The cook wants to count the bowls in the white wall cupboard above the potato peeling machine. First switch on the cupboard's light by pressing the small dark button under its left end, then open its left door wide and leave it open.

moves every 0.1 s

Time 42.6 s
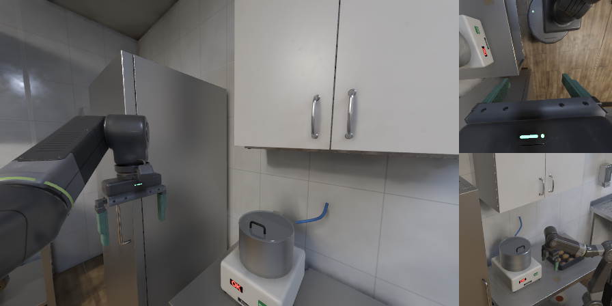C505 R443553339500600500437500422110e459521252

R500500500500500500460
R502500503501500498460
R505499507503501494460
R510498512505501489500
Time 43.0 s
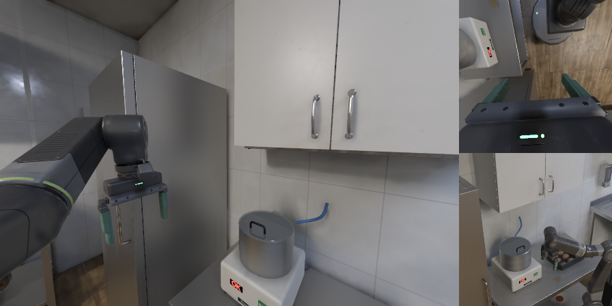C505 R445552341506600503437506423098e459521253

R514498516506501486500
R516498519507500484460
R517497520507500482460
R517496520507500481460
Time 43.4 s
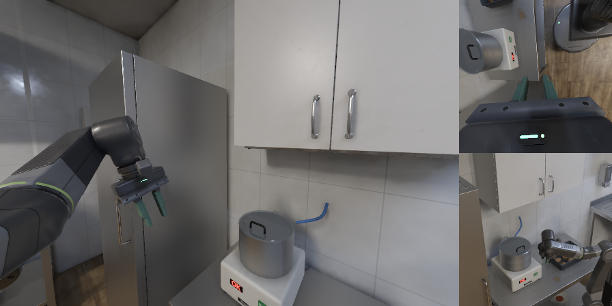C505 R452551350530594513441529425020e458521257

R516496520506500481470
R516495519505500482500
R517496519504500481500
R517495518504500481500
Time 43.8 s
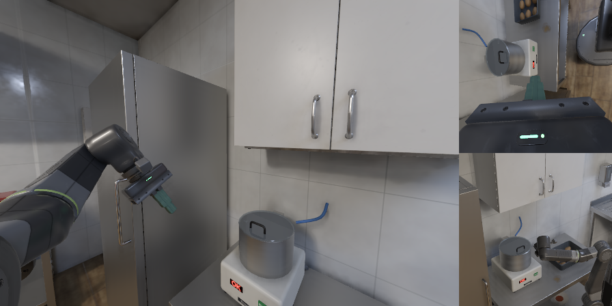C505 R459549358555581519452550428000e456520262

R516495518503500481500
R516494518502500481500
R515495518502499481500
R515494518501499480500
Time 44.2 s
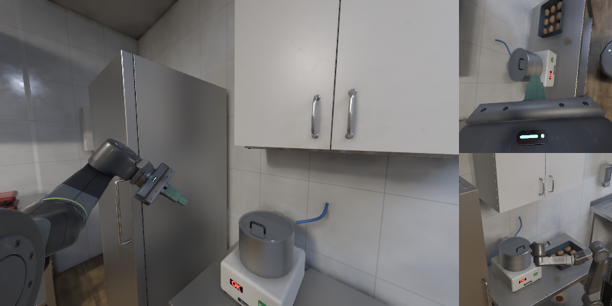C505 R466547366575562522469563429000e453520268

R515494517500500480500
R515494518500499481500
R515494517499499481500
R515493517499499481500
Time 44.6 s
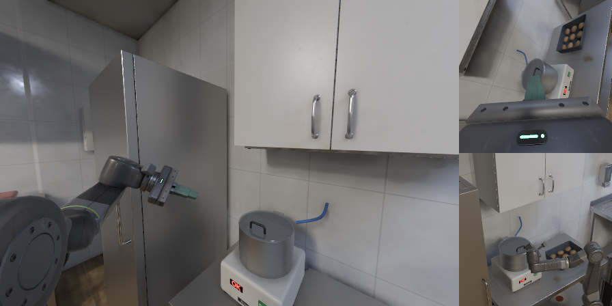C505 R472544374590538522488569428000e450521275

R514493518498499481500
R514493518497499481500
R515494519497499481500
R515494519497499481500
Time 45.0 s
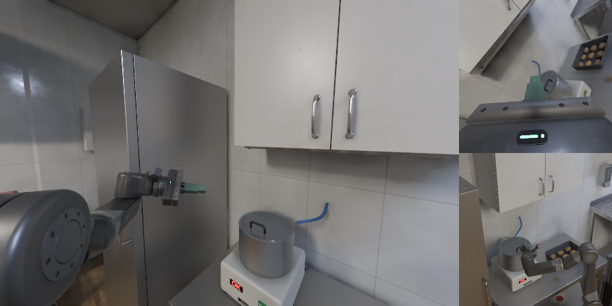C505 R479542382597513522509566425000e448522282

R514493519496498481500
R514493520495498481500
R515492521495499481500
R515493522495499481500
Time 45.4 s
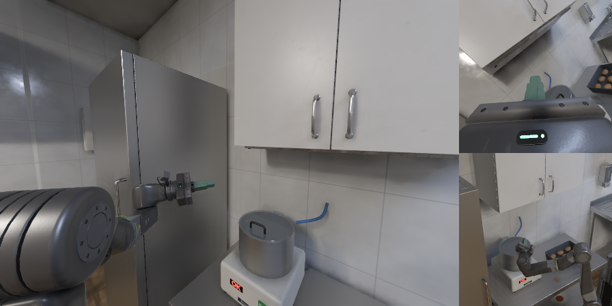C505 R485539392596487524527555421000e448524291

R515493523495498482500
R515492523494498482500
R515492524494498481500
R516493525494498481500
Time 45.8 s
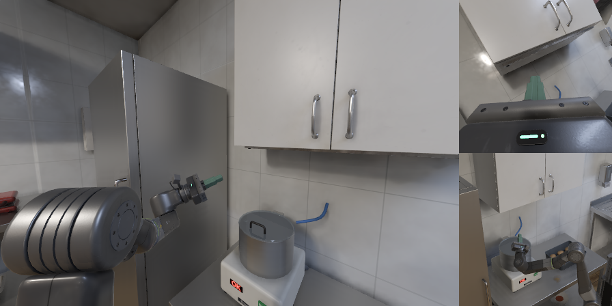C505 R492536403588463529543538418000e451526300

R516493526494499482500
R516493527494499482500
R516493528494499482500
R517493527494499482500
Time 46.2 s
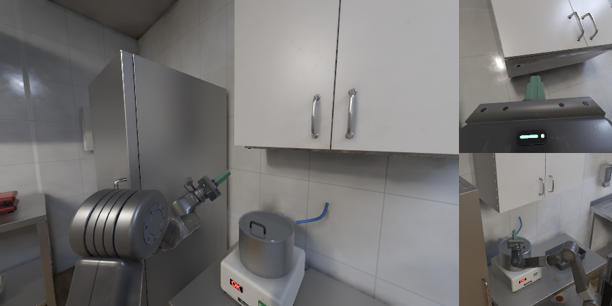C505 R499533415576444534551518416000e457530310

R517494527494499483500
R514494523495499485500
R511495518496500488500
R506497511498500492500
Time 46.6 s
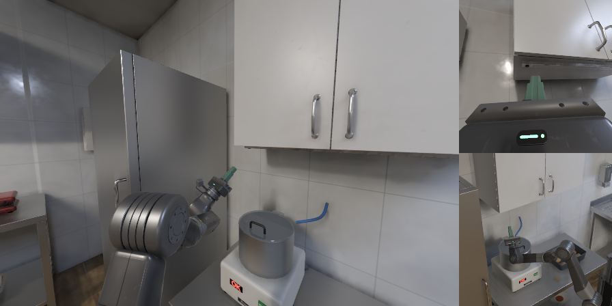C505 R505531425563433538553501415000e464535318

R502498504
hold
hold
hold
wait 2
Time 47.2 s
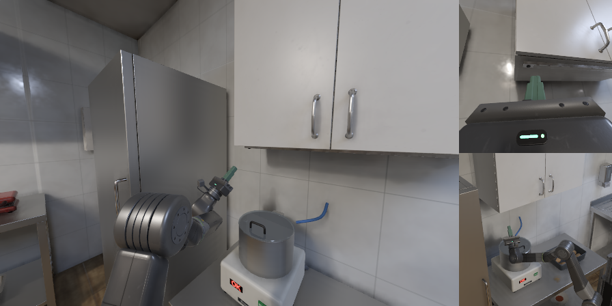C505 R505531426562432539553500415000e465535319

R499498497
hold
hold
hold
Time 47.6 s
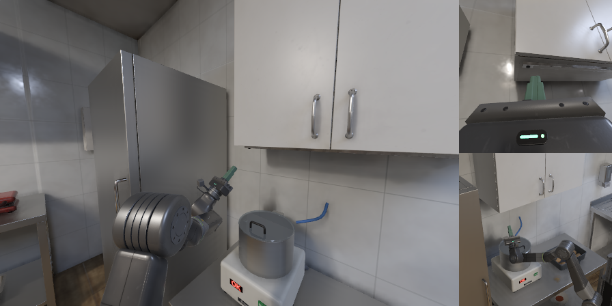C505 R505531425562432539553500415000e465535318

R508497508
R517494517500500499500
R525491526501500498500
R528487529502500497500
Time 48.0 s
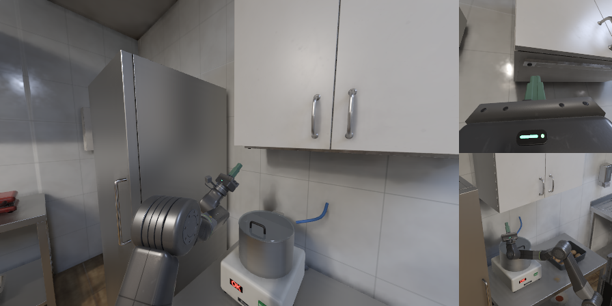C505 R513528434561430538553500415000e469539324

R528483529
R525480525501499498500
R519478519
R514477514500500499500
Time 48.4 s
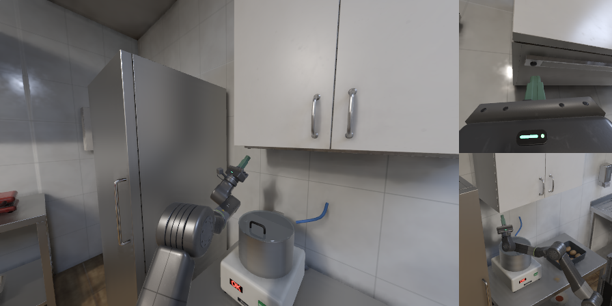C505 R523520445559428537553500415000e475547332

R508477508
R504479503
R500483500
R499488499
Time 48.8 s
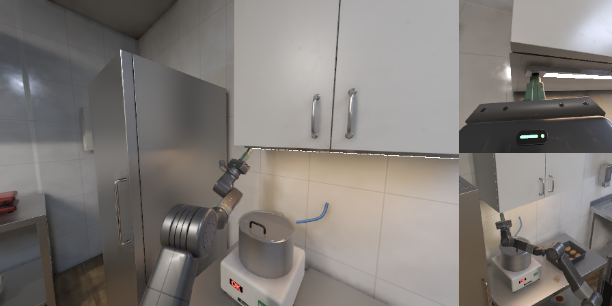C505 R525512447559428537553500415000e476549334

hold
R499495498
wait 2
R496503492
R492510484
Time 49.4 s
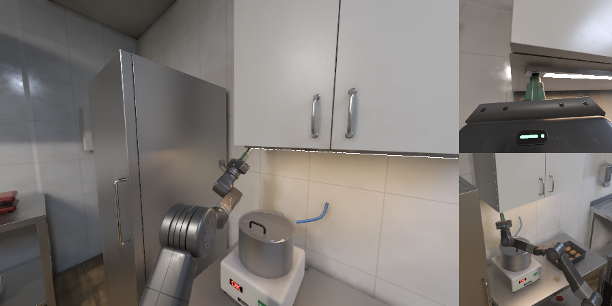C505 R524513445559428537553500415000e475548333

R489512470
R488510459
R490501450500501501500
R493495447499502502540
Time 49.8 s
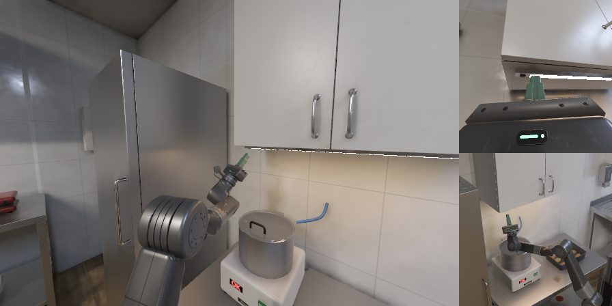C505 R520517430559428537553500415000e472537320

R499490446499502503540
R505488447499502503540
R512486449499502502540
R517484451499502502540
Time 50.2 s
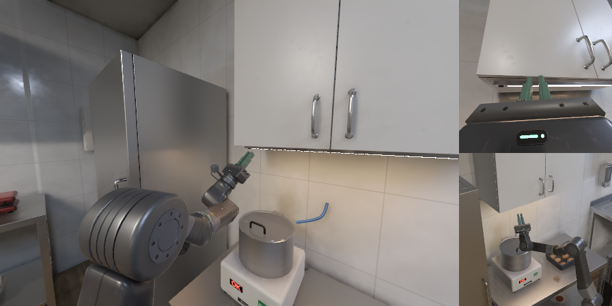C505 R522512408562431537551500414023e467527300

R522482453499502503521
R524481454499502503500
R527481457498502503500
R529480459498502503500
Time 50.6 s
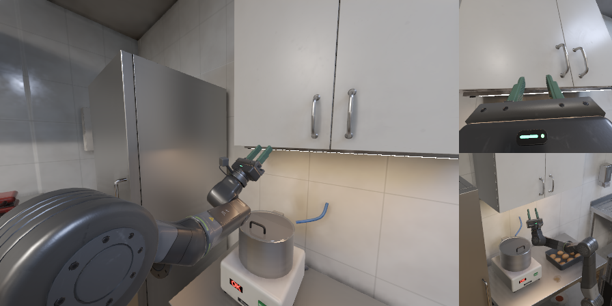C505 R533504388566435537549500413044e464522283

R531478463499502502500
R534476467499502502500
R537473476499502502500
R538470485499502502500
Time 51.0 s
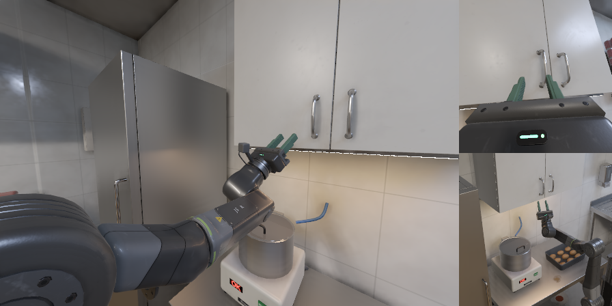C505 R548494375569437536546500411044e462521275

R537470498
R534471506
R528475510
R522479510
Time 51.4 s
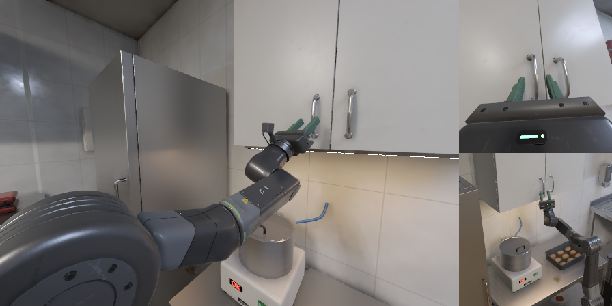C505 R563482376570438536545500411044e469522280

R515484508
R509489505
R503494502
hold
